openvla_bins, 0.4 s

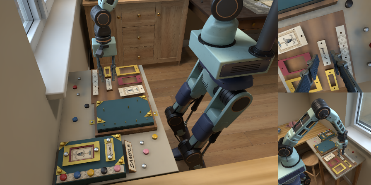R -144 -73 980, 0 76 64, -98 12 -14, 36. Base. Camera 632, 0 -76 -65

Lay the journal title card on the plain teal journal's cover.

128 134 133 128 128 128 66 128 128 128
